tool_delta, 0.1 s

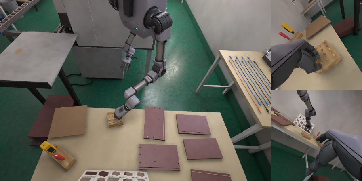R -60 996 1024, -17 79 -59, -22 -62 -76, 96, tips 15 -12 123, 26 105 124, 5 106 125, -16 106 122, -40 102 103. L -94 1008 516, 0 100 0, 97 0 23, 18, tips 15 -30 125, 22 -63 125, 5 -63 125, -11 -40 66, -27 -38 60. Base. Camera 1855, 3 79 61, 100 -3 0

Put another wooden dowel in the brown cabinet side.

R500500500t500501500i500500500r500500500 L500502520500500499499t500500500i500500500m500500500r500500500l500500500 B500500500
